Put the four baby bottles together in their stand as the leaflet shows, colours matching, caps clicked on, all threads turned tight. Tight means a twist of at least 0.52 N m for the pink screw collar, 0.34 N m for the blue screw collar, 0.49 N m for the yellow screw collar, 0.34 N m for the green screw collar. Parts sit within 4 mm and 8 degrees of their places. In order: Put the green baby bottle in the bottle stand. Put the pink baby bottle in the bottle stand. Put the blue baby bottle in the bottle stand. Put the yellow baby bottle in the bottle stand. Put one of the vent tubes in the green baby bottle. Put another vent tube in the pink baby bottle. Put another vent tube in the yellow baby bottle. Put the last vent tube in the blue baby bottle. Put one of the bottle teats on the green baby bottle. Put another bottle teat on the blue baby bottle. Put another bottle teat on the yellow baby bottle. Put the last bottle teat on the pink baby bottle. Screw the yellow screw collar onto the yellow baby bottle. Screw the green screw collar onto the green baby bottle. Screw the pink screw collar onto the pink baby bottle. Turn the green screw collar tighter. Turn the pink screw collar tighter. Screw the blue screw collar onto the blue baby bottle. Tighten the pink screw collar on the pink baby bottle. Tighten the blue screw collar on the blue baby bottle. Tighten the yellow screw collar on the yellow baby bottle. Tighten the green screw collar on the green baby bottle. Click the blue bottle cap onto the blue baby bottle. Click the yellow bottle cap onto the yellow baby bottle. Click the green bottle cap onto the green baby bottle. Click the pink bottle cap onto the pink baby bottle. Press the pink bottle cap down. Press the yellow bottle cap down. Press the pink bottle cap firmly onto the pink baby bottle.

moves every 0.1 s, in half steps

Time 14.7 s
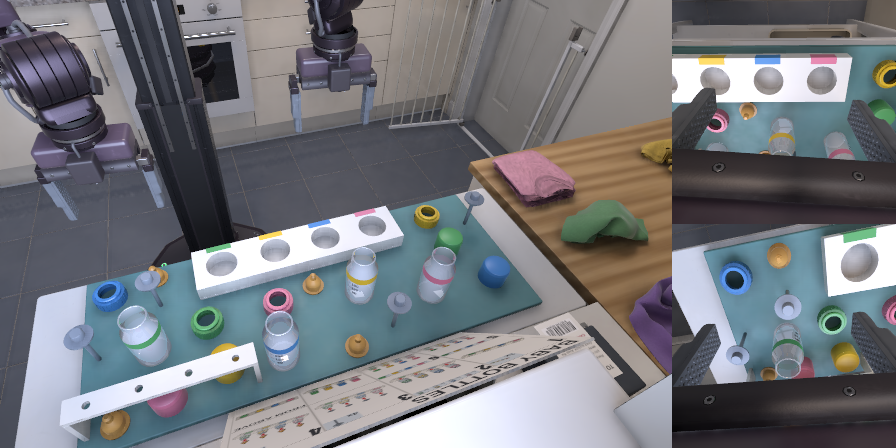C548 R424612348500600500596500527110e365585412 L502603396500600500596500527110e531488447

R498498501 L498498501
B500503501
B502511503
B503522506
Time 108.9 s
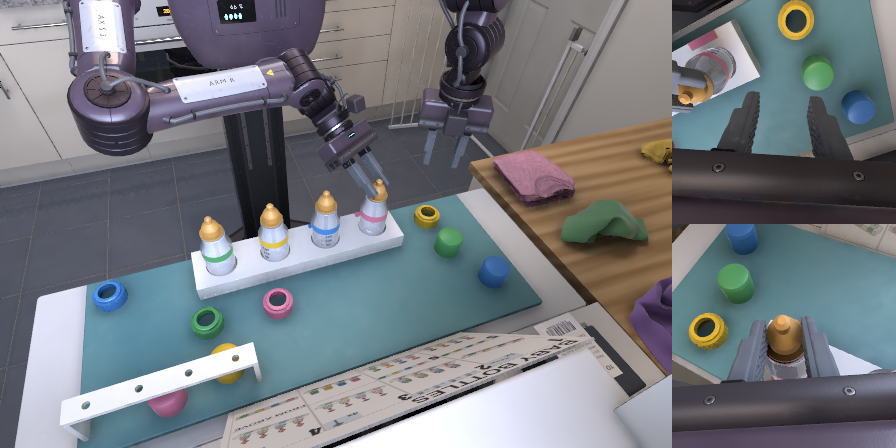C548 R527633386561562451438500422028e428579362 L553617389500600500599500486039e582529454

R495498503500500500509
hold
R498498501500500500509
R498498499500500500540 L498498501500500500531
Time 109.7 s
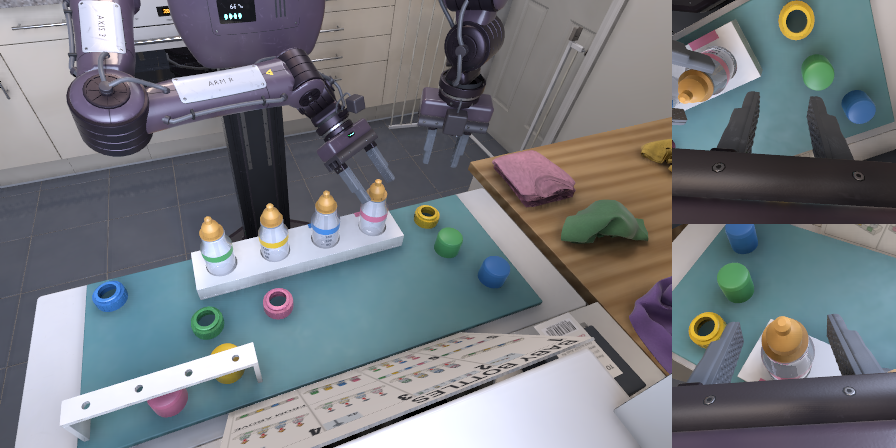C548 R527633386561563451438500422070e428579362 L552616390500600500599500486039e582529454

hold
hold
hold
hold
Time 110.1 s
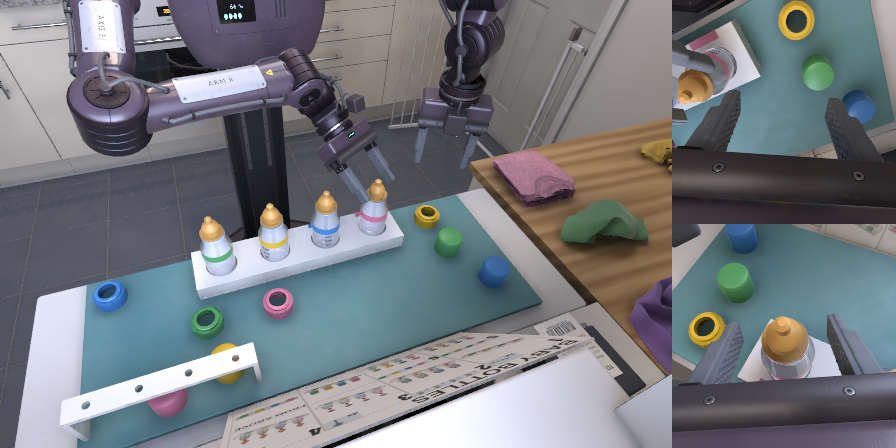C548 R527633386561563451438500422070e428579362 L552616390500600500599500486070e582529454

hold
R498492501
R498478499
R498464493
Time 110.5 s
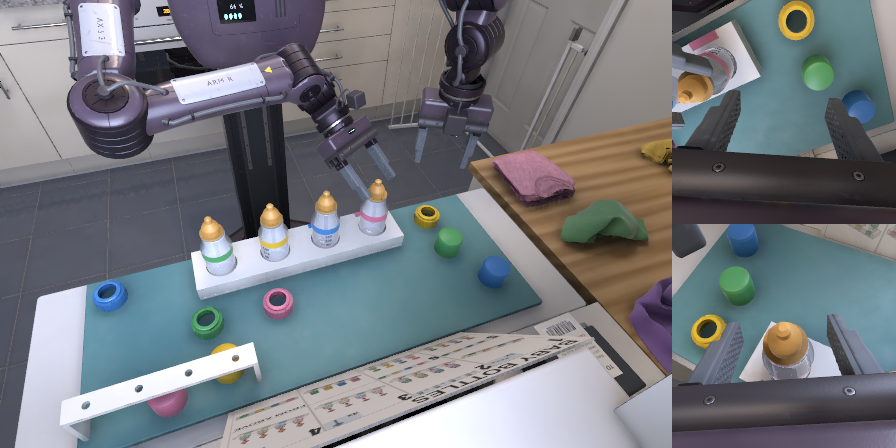C548 R527629386561563452438500422070e427581363 L552616390499600500599501486070e582529454

R499454483503500503500
R497456468506500508500
R490464449509502511500
R481480438511502514500
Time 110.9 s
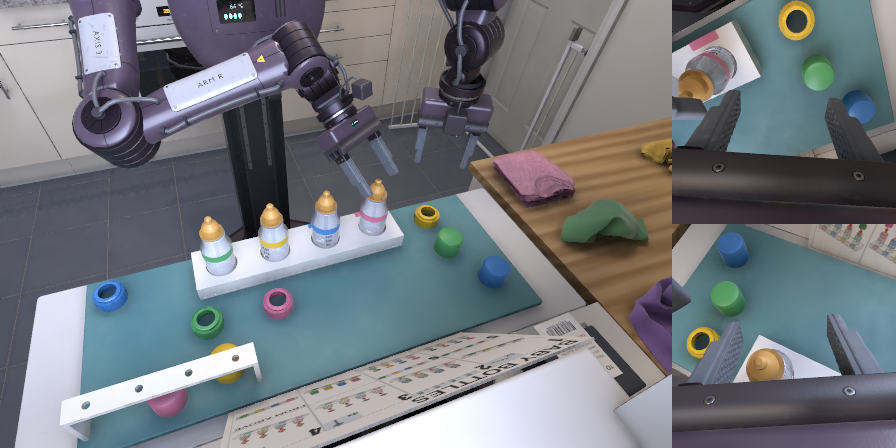C548 R526621377557569455438500422070e425588366 L552616390499600500599501486070e582529454

R467500434512500516500e471472477
R451516434512500516500e454446464 L497506503
R436526435514500517500e440434462 L498518506
R424530440515500519500e435428464 L502536513
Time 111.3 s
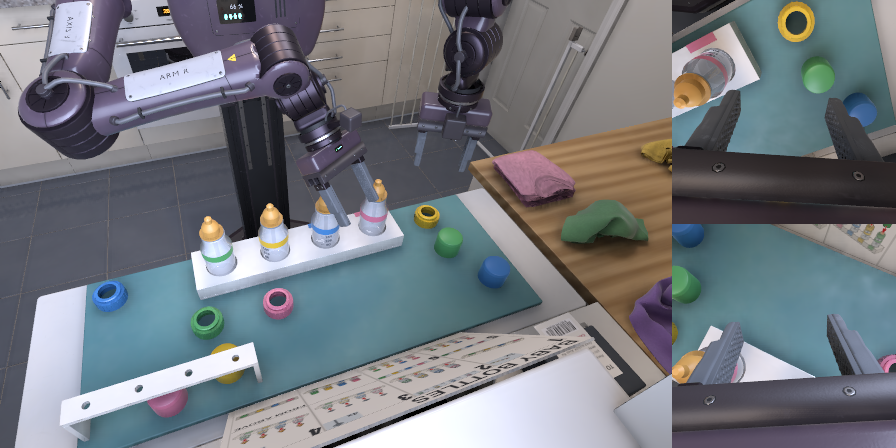C548 R514626362547580463438500422070e415579360 L553619390500600500599500486070e582529454

R418530447515500519500e436442477 L505554520
R412530451515500519500e434468491 L508570523
R408532457517500520500e437468496 L511578526
R406534458517500520500e440470499 L511582528
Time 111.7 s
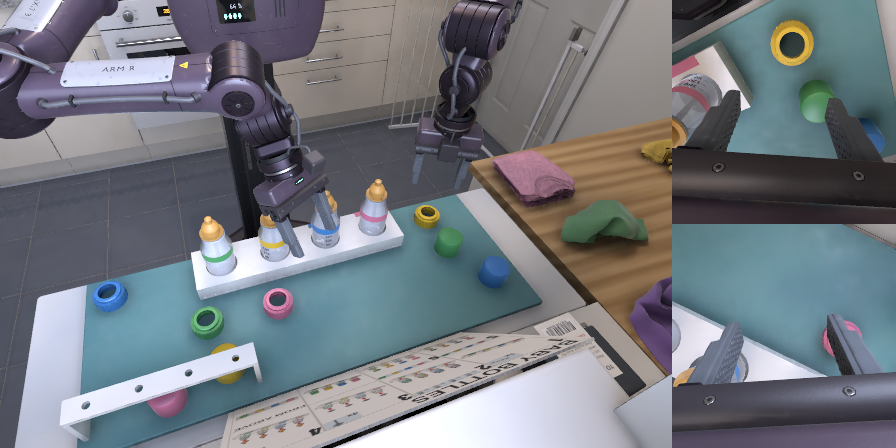C548 R495633351534590473438500422070e400569356 L555636395499600500599501485070e584535456

R405532460515500519500e447480503 L509584528e511556505
R405532462515500521500e453474503 L507578525e509562511
R405534462515500521500e462474503 L508566523e506550508
R405534460515500519500e467476505 L506548516e503536505
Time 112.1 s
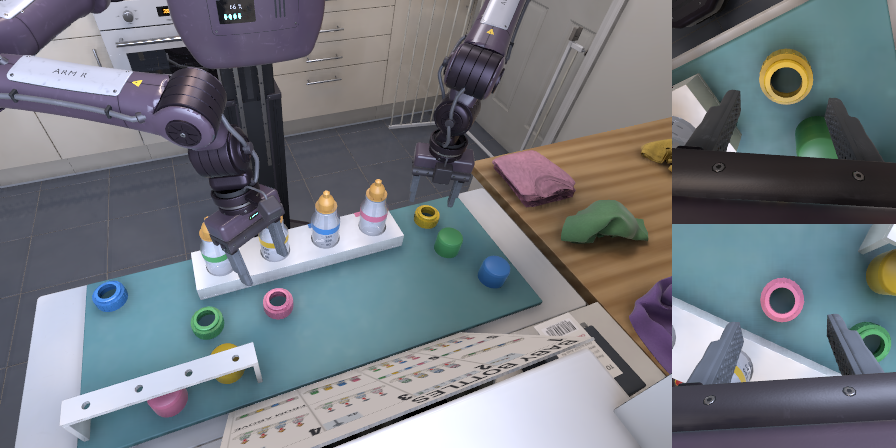C548 R475641342520597484438500422070e389563357 L557652400500600501599501486070e586547458

R405536460517500520500e476478503 L501530511
R410536459515500519500e487486502 L499514504
R415536456515500519500
R432536463512500516500
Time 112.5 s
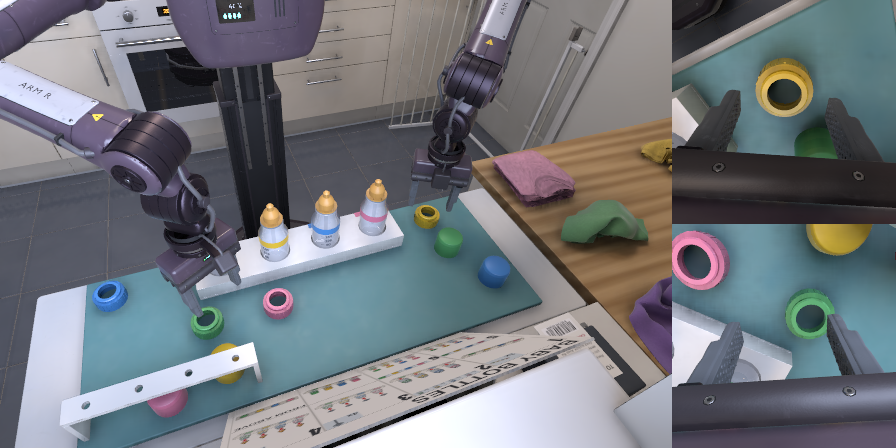C548 R456649333506600496438500422070e384560358 L557655401500600500599500486070e586549459

R458534479509500513500
R478526491506500508500
R488518497503500505500
R494512498
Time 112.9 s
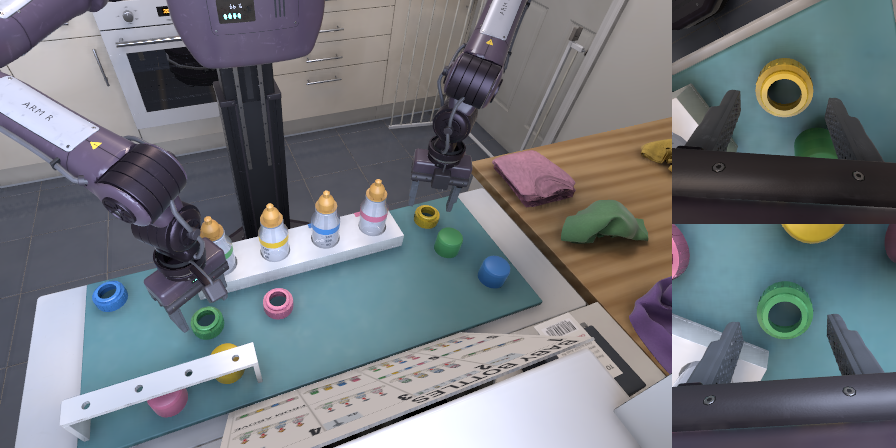C548 R451655330500600500438500421070e386562358 L557655401500600500599500486070e586549459

hold
R498500501
hold
hold
R499510502 L499510502
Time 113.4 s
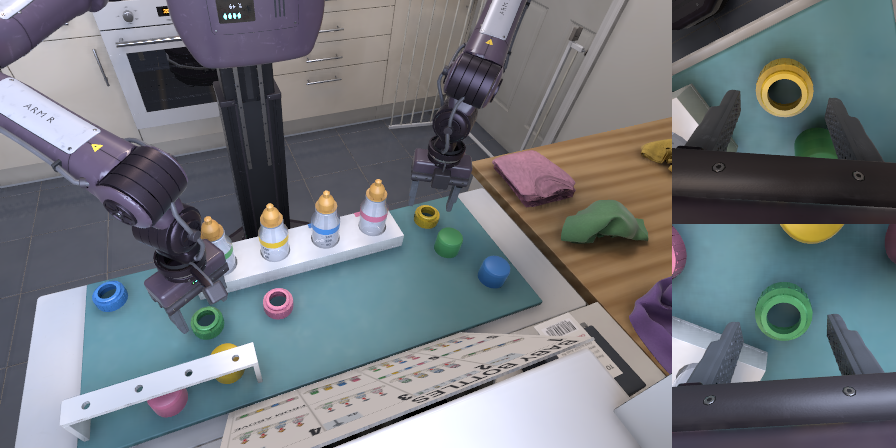C548 R451655330500600500438500422070e387562358 L557655401500600500599500486070e586549459

R498524501 L499522502
R498536501 L499534502
R499540502 L498540499
R498532501 L498534501
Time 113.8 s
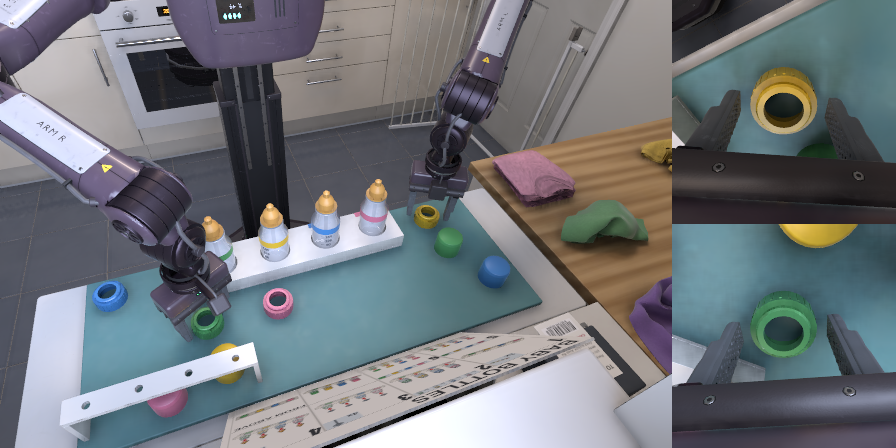C548 R451663330500600500438500421070e388565358 L557664401500600500599501485070e586552456

R499518502 L498518501
R499506502 L499506502
hold
hold
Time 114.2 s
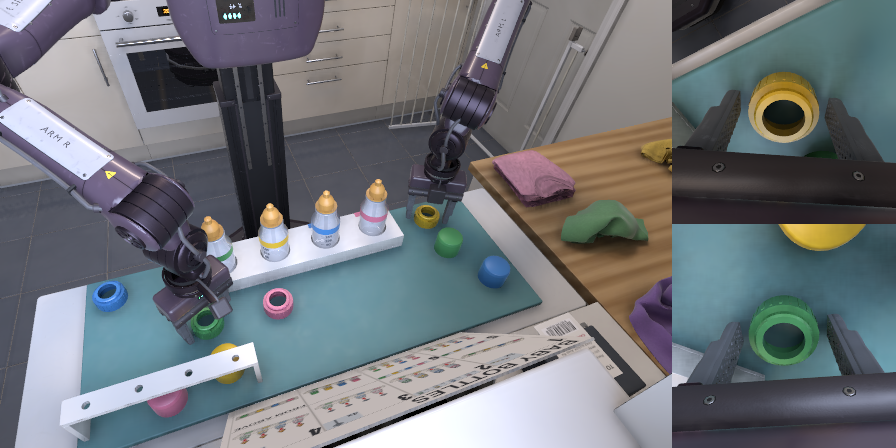C548 R451665330500600500438500421070e389566358 L557665401500600500599500486070e586553455

hold
R498500501 L498498501500500500460
L498498501501500498460
L498498501501500498460
hold
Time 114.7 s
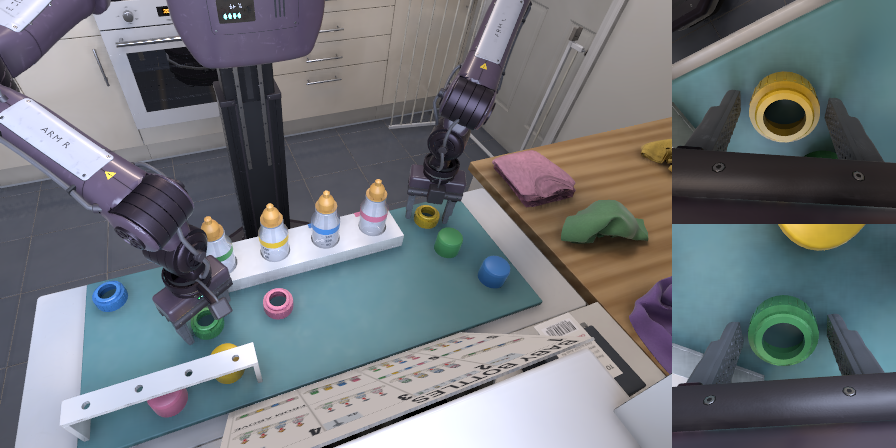C548 R451665330500600500438500422070e389567358 L557665401500600500599500486070e586553455

hold
L499498502498500499460
L499500502498500499490
L499500502500500500490
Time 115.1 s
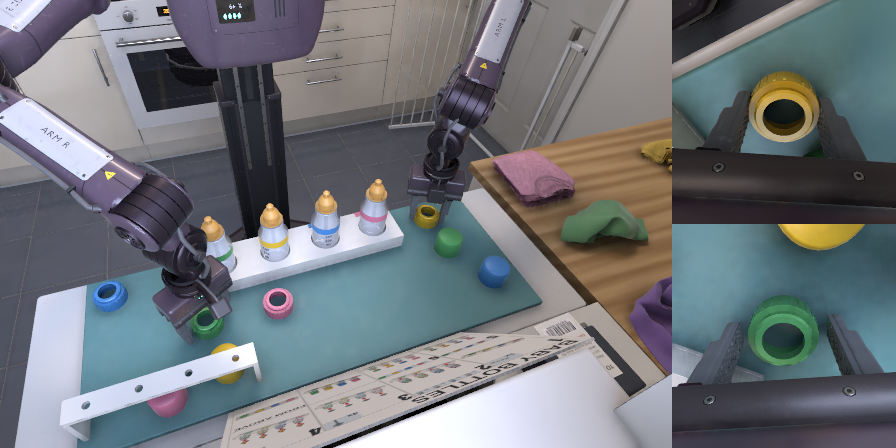C548 R451665330500600500438500422070e389567358 L557665401501600500599499486053e586553455

L498490501500500500490
L498476501
L492456498500500500500
L485440496
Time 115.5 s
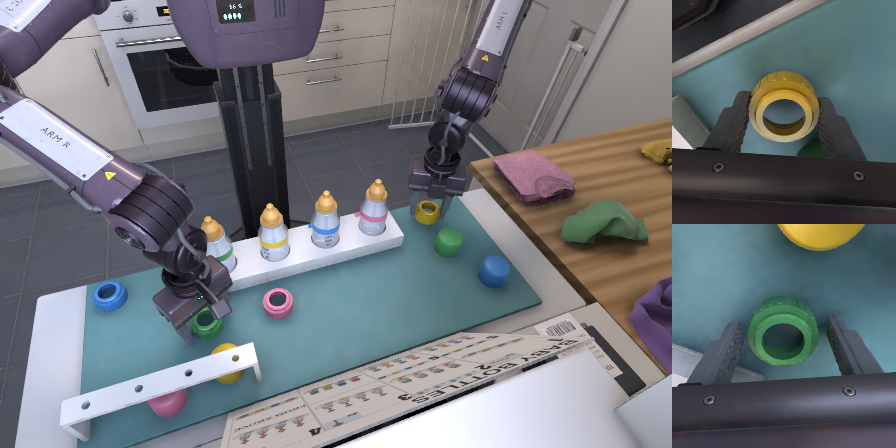C548 R451665330500600500438500422070e389567358 L557660401500600500599500486053e586552457

L471426492e498472493
L458414486500498500500e495466482
L451410482502496501500e493464473
L447408480e489464466
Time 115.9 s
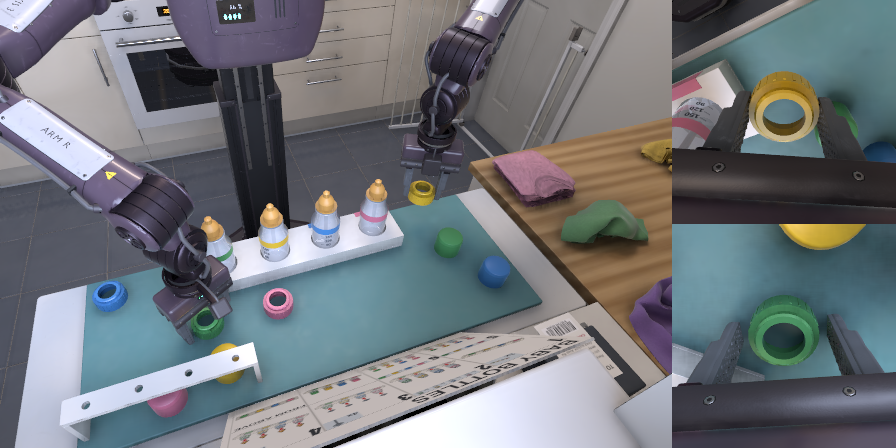C548 R451665330500600500438500421070e389567358 L549642397500600500599500487053e586545455

L445408480500498500500e484446462
L447412480500496500500e476430460
L445424480e469428456
L439442480502498501500e465438450
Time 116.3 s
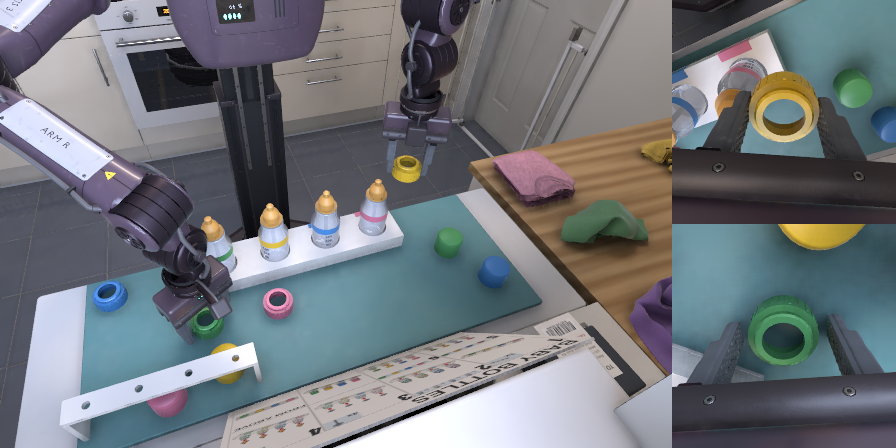C548 R451665330500600500438500422070e389567358 L537623393500600500599500489053e581531447

L430462475e461458441
L416482467500498500500e455478424
R499498502 L407492462e447488416
L402498463499496502500e442492419
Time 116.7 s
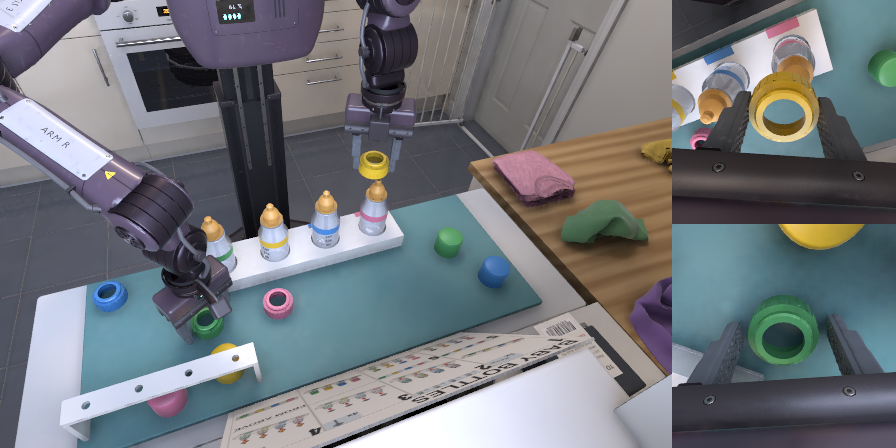C548 R451665330500600500438500421070e389567358 L520618385501600500600499491053e571524432

L402498463
L400496463498498499500
L402498463498498499500
L402498463499496502500e420504437
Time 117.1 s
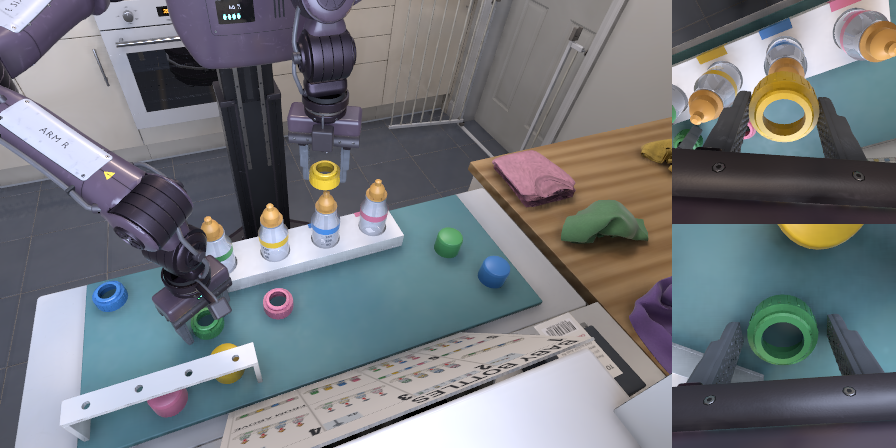C548 R451665330500600500438500421070e389567358 L498618377501600500600499493053e556524415

L406500464e420502447
L413502468
L434508477498498499500
L462514487
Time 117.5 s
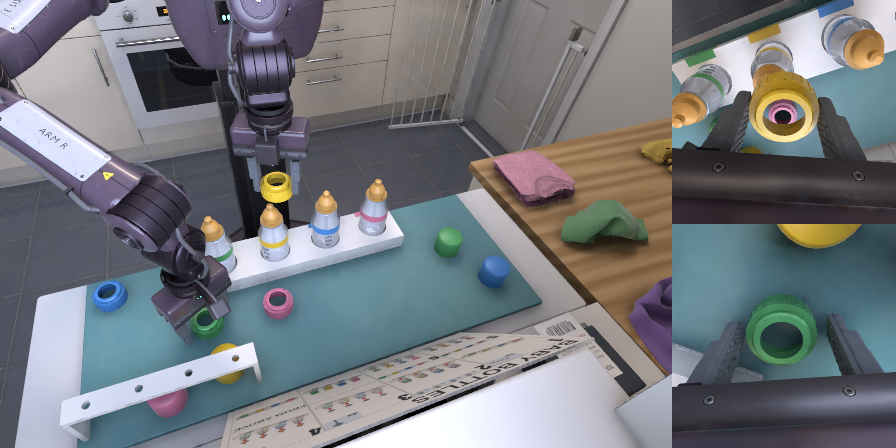C548 R451665330500600500438500422070e389567358 L479619369501600500600499495053e539525405

L483514495
L494514500499500502500
L499510502
hold
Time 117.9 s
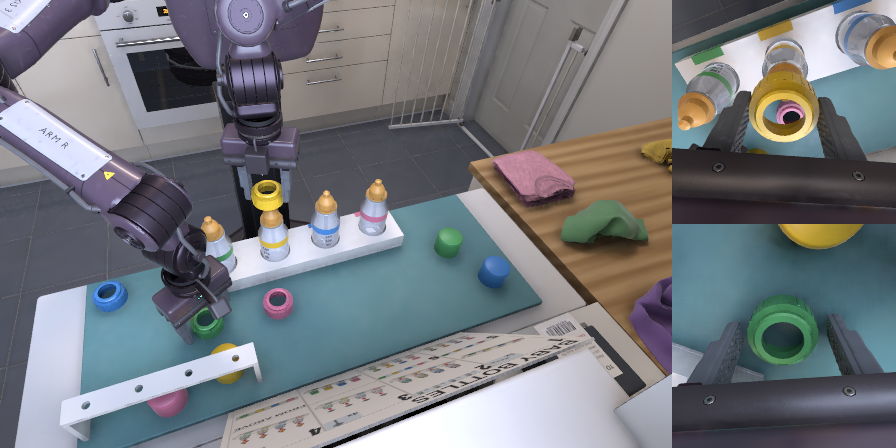C548 R451665330500600500438500421070e389567358 L476622368500600500600500496053e537528403

L499498502
hold
hold
hold
hold
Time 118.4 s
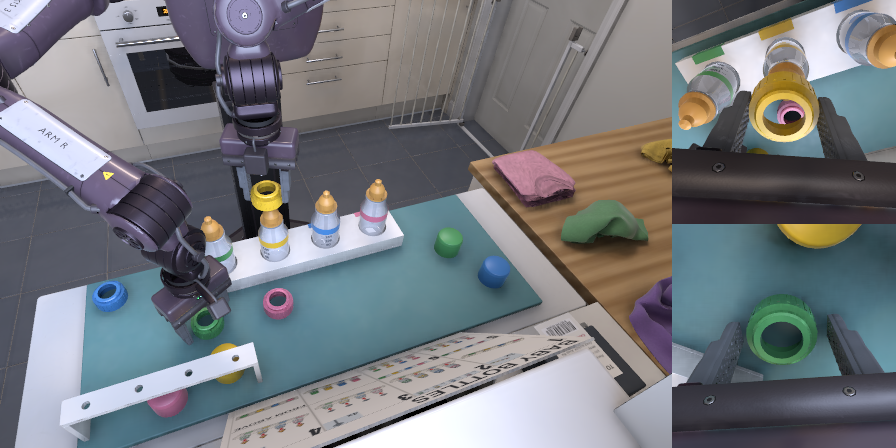C548 R451665330500600500438500422070e389567358 L476622368500600500600500495053e536528403

L505498504
hold
hold
hold
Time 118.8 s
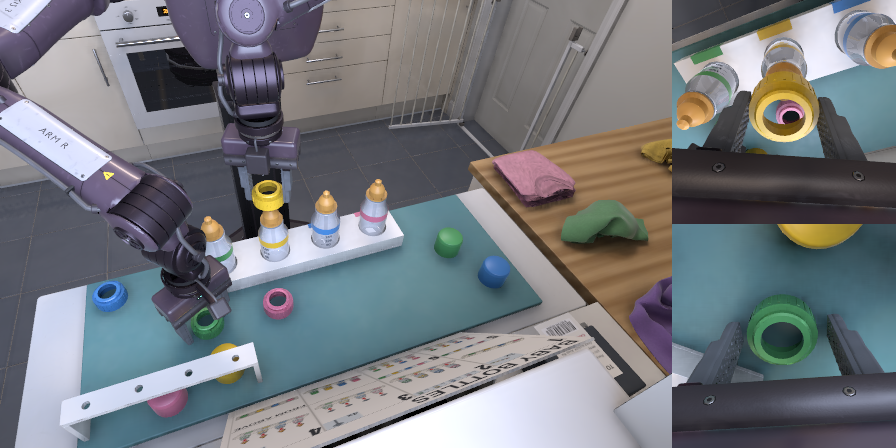C548 R451665330500600500438500422070e389567358 L477622368500600500600500495053e537527403

L501510502
L501522502
L501536502
L501546502
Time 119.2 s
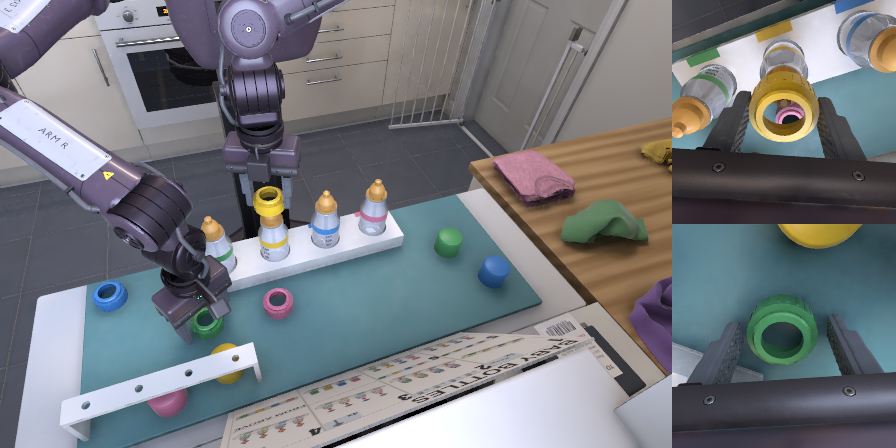C548 R451665330500600500438500422070e389567358 L477627368500600500600500495053e536530402

L501548502e492522491
L501542504
L501528504
L501516502
